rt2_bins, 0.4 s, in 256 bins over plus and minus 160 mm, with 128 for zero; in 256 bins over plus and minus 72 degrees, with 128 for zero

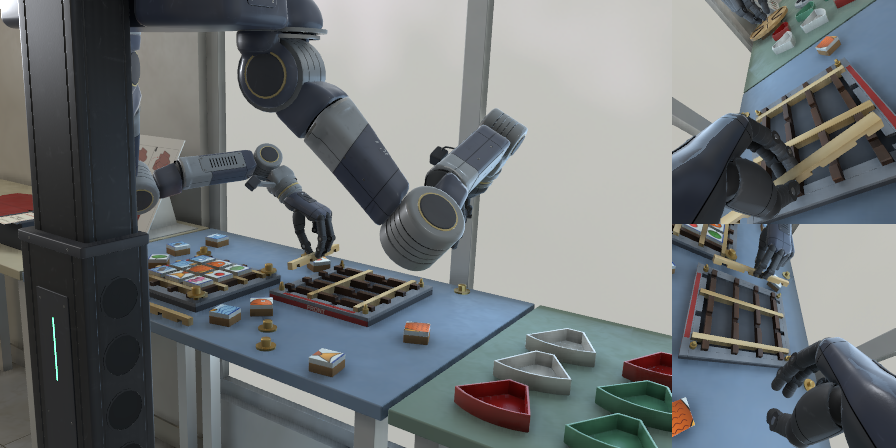R 442 -311 173, 0 0 -100, 50 87 0, 18, tips 15 30 124, 24 64 126, 7 64 125, -10 40 66, -22 39 60. L 481 35 78, 0 -16 -99, -15 98 -16, 8, tips 15 -35 124, 24 -58 125, 6 -58 125, -10 -42 56, -22 -42 51. Base. Camera -691 -883 491, 78 58 -23, 60 -80 2

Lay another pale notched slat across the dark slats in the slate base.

0 128 128 128 128 128 128 206 128 128 128 128 128 128 128 128 128 128 128 128 128 128 128 121 108 114 124 125 115 255 128 128 128 128 128 128 128 128 128 128 128 128 128 128 128 128 128 128
